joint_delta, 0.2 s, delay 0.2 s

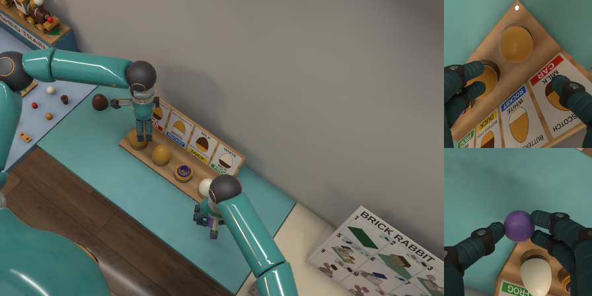R joints 144 81 -100 118 114 -83 -56, 441 -204 89, -1 0 -100, -49 87 0, 25, tips 0 -22 145, 12 21 146, -12 20 146. L joints 136 59 -86 90 -68 93 101, 537 117 125, 0 0 -100, 75 66 0, 68, tips 0 43 146, 12 -42 147, -12 -42 147. Torso joints 358. Base. Camera 102 -298 1216, 42 16 -89, 58 -80 13

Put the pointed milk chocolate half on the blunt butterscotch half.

R505338518365532501526485t500508497i500493498m500494498 L460628493531475504414501t500500500i500500500m500500500 T501 B500500500
